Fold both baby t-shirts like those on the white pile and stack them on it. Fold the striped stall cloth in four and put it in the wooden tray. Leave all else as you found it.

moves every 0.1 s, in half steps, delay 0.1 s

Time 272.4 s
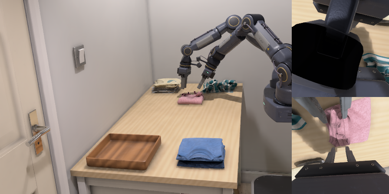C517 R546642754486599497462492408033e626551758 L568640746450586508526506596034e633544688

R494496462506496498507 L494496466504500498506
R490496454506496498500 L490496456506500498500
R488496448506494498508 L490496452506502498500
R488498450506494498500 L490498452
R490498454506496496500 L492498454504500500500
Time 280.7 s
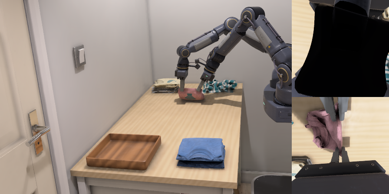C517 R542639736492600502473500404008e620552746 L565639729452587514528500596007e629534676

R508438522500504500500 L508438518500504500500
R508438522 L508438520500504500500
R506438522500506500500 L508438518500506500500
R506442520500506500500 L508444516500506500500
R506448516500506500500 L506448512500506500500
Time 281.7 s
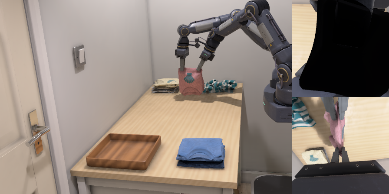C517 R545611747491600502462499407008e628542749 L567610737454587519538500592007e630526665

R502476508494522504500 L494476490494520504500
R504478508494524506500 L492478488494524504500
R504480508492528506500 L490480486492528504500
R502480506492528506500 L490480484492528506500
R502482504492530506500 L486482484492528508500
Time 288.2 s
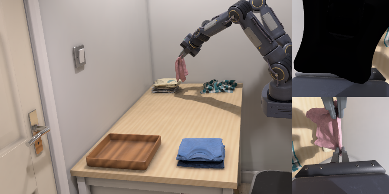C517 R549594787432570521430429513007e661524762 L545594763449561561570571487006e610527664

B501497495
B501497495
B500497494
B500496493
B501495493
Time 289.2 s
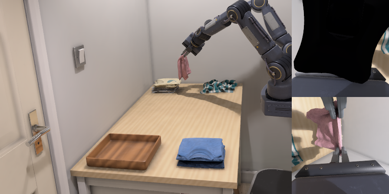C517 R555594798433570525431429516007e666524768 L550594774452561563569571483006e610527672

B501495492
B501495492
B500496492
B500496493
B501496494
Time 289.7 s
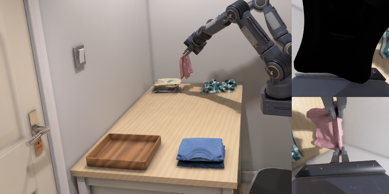C517 R560594805434571527432429518007e670524771 L553594781454561564568571481006e611527677

B501497494
B501498495
B500498496
B500498497
B500498498
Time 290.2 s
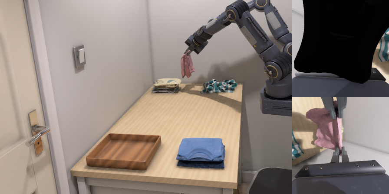C517 R563594809435571528432429520007e672524773 L556594785456561565568571480006e611527680

hold
hold
hold
hold
hold
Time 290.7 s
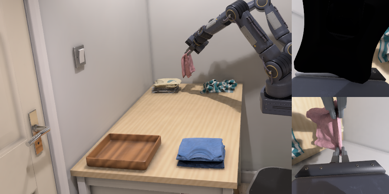C517 R564594810435570528432429520007e672524773 L557594786456561566568571479006e611527681

R496498500500500502500 L496498500500500502500
R488498500502500504500 L490498500502500504500
R478498502504500508500 L478498502502500508500
R466496504504500512500 L468498504504500512500
R456496506504500516500 L458500508504498516500
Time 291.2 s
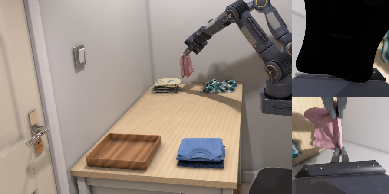C517 R561594810433568529434427519007e671525773 L554594787454559566566573480006e611528682

R452498508506500518500 L452498508504498518490
R448498508506500518500 L448498510506498518500
R448498508506498518500 L446496508506500516500
R450498510504500516500 L450498510504500516500
R450498510504500516500 L450498510504498516500
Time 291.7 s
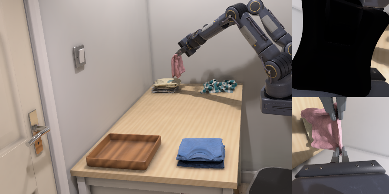C517 R547594813423556531446417515007e661530772 L540594790446549568554583484006e612531691

R450496512506500516500 L452496512504498516500
R452498514506500516500 L450496512504500516500
R452500512504500514500 L450500512504500514500
R452502512504500514500 L450500512506500514500
R452500512504500514500 L452500512504500514500
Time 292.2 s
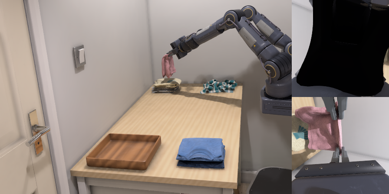C517 R533595817416543533458410511007e651539772 L526595793439539570542590487005e612539702

R452502512504500514500 L452502512504498514500
R452502514504500514500 L450504512504498512500
R454504514504500512500 L454504514504500512500
R460504512504500510500 L458504510504500512500
R468504510502500508500 L466504508504500510500
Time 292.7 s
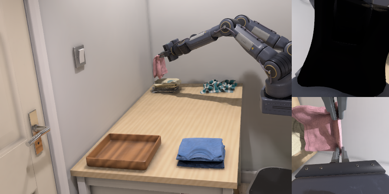C517 R519596821412532534469405508007e641552773 L512596798435529571532594491005e608551709

R478500506502500508500 L478500506502500506500
R488500502 L488500502
R496498500 L496498498
L500500496500500502500
hold
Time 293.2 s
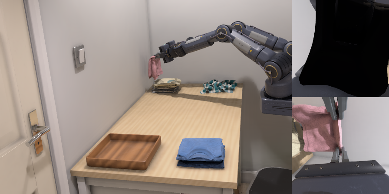C517 R513597823410527535473404507007e637560775 L506597799434525571527596492005e604557710

L504498498
hold
hold
R504498496 L504498498
L506498498
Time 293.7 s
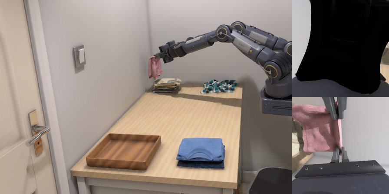C517 R513597823410527535473404507007e637560775 L506597799434524571526596492005e604558711

hold
hold
hold
hold
hold
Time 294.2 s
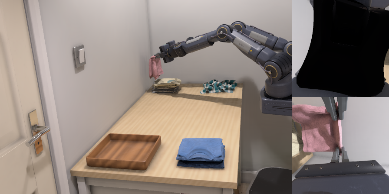C517 R513597822410527535473404507007e637560775 L507597799434524571527596492005e605557711

hold
hold
hold
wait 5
R498498500500500502500 L498500500502500502500
R492498502502500506500 L492500502502500504500
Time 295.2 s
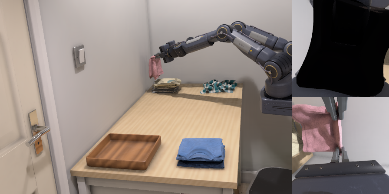C517 R513597822410527535473404507007e637560775 L507597799434524571527596492005e604557711

R486502506504500510500 L484504506502500508500
R478506508504500512500 L476504508504500512500
R474510512504502514500 L474510510504500514500
R476514512504502514500 L474514510504500516500
R482516508504500512500 L480516506504498514500
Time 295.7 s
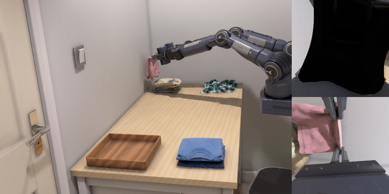C517 R508598825408518536482402504007e633570775 L501598802433517572519598494005e603567715

R490518504502500512500 L488518504504500510500
R494526500502500510500 L494526502502500508500
R496532498502500506500 L496534498502500506500
R502534500502500504500 L500532498502500506500
R506528496 L502526496
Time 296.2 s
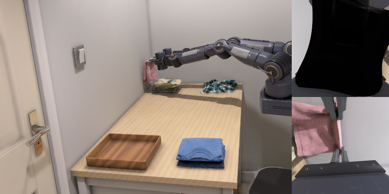C517 R504605827407510536490400502007e629585775 L497606803431509572510599497005e601580718

R516518492500500498500 L514520494500498498500
R526514488498500494500 L526514490498498492500
R538506488498502492500 L538508488498500490500
R544508486496500488500 L542508486496500488500
R542510486496500488500 L540510486496500490500
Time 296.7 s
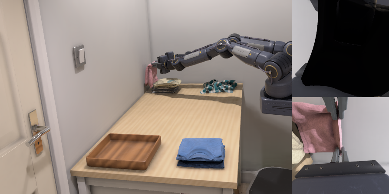C517 R508611825408513536487401503007e629577771 L502611802431512572514599496005e606577721

R538514486498500490500e514458500 L540514488496500490500e528472510
R534516486498500492500e512468500 L536516486498500490500
R534516490498500492500 L534516488498500492500
R532516488498500492500 L532516488498500494500
R530516488498500494500 L532518490498500494500
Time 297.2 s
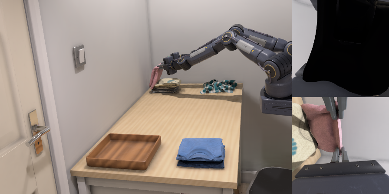C517 R518615822409522535478402505007e633564770 L512615799433520571522597494005e614569724

R532518488498500494500 L530518488498500494500
R532518490498500494500 L530518488498500494500
R530518490498500494500 L530518490498500494500
R528520490498500494500 L530520490498500494500
R528522488498500494500 L528522488498500494500
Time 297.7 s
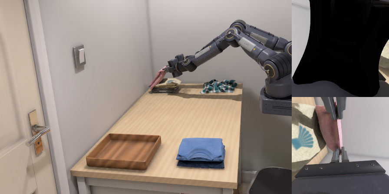C517 R527621819410528535473404507007e635558768 L520621796434525571528596492005e619565725

R528522488500500494500 L528522488498500494500
R528520490500500494500 L528522490498500494500
R528524490498500494500 L528524490498500494500
R528524490498500494500 L528524490
R526524490 L526524490500500496500
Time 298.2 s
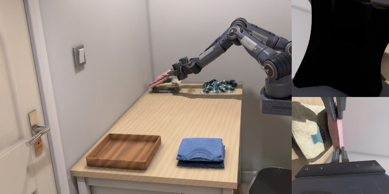C517 R534627817412533534468406508007e636555767 L527627794436530570533594490005e623563726

R524524490500500498500 L524524490500500496500
R524526492500500496500 L524524490
R522522492 L522524492500500498500
R518520492498500498500 L518520492
R512514494 L512514494
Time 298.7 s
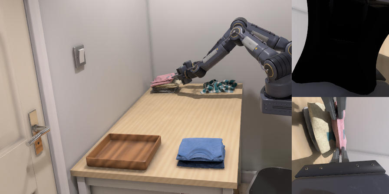C517 R540634815413536534465407509007e636555766 L534634791437532570535593490005e627565728

R508508498 L508508496
hold
R502500498
hold
hold
hold
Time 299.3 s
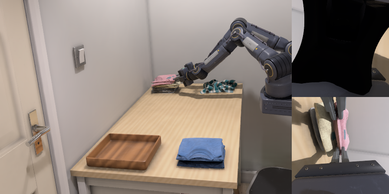C517 R542637814413537534464407510007e636555766 L535637791437532570536593490005e628566729

hold
L500498498
hold
L500498498
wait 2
R504498498 L502498498
R506498498 L506498498498500498500
R508498496 L510498496
R510498494 L512500494
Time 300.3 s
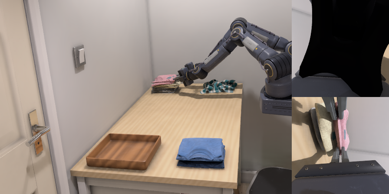C517 R542637814413537534464407510007e636555766 L536637791437533570536593489005e628565729

R512500494 L512500494
R512500494502502500500 L512500494
R510500496 L510498496
hold
R504498498 L504500498
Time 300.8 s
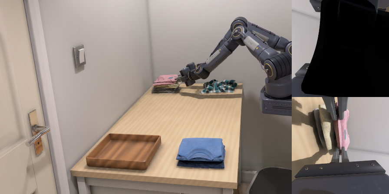C517 R545637813414536535464407509007e636554765 L538637790437533570536592489005e630564729

L502500498
hold
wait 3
R500498500
hold
hold
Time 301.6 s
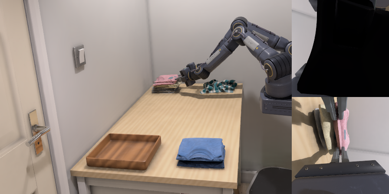C517 R545637813414536535465407509007e636554765 L538637790437533570536592489005e630564729

hold
L502498498500500500510
L502496498500500500503
R502496498500500500516 L502496498500500500518
R502492498 L502494498
R504492498500500500520 L504492498500500500513
R506492496 L506492496
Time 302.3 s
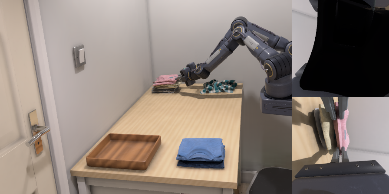C517 R545637813414537535464407509007e636554765 L538637790437533570536592489007e630564729

R512492496500500500521 L510494490
R518492492 L516494484
R524494490 L520494480
R528494490 L524492478
R528492490 L522492476e520492502
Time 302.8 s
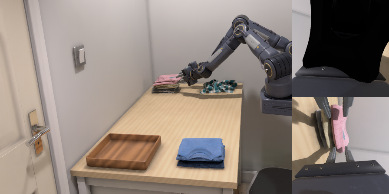C517 R549635812414537535464407509028e638551764 L542635787437533570537592489027e633561729

R526492488 L520492478e520494502
R522490490 L518492480e512490498
R520488490 L516488482
R518484490 L514486484
R516478490 L512482482
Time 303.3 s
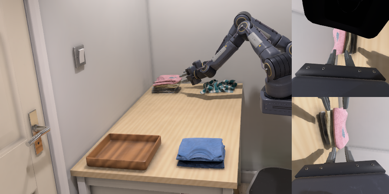C517 R555633809414537534464407510028e641546763 L547633781437533570536592489027e638558728

R514476490 L510482484
R512476490 L508482486
R508482494 L504484490
R504488496 L502488494
R502494496 L502494496
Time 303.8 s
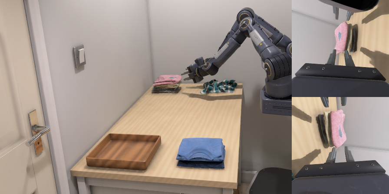C517 R559628807414537535464407509028e644541761 L549629778437533570536592489027e640553726

R502496496
hold
hold
hold
R502498498496500500500 L500498496
R500496498490502500496 L500498494500500500497
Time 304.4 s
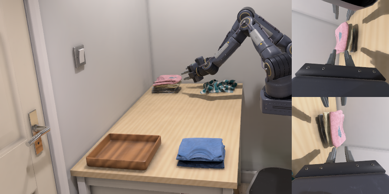C517 R559627807414537535464407510028e645540761 L549628778437533570536592489027e640552726

R500492500484506500500 L498498490
R500490500476510500491 L496498488
R500490500470512502500 L494498486502502500495
R498490502468514502495 L492500486502502502491
R496492502468514500500 L490500488502502502500
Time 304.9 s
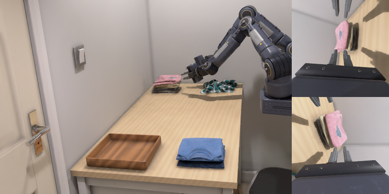C517 R559626807416542533466410529019e649537765 L548628775437533571536592489019e638552725

R494492502468514500496 L488500488502502500496
R494492502468514502500 L486498488502502500500
R492492502470516502500 L484498490
R492494504472516500500 L484500492500502502500
R490494502472516500497 L482500492502504502497
